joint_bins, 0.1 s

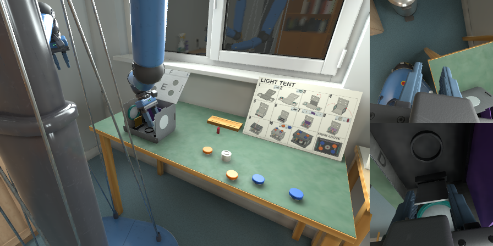R joints -33 11 66 -15 -96 -36, 394 -84 72, -13 -40 -91, 94 -34 1, 49. L joints 23 -6 134 0 -110 22, 392 347 319, 28 12 -95, 69 -71 12, 30. Torso joints 797. Base. Camera -435 -394 528, 87 17 -47, 20 -98 2

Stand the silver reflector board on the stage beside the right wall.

129 128 129 130 129 127 107 128 128 128 128 128 128 81 128 128 128 128
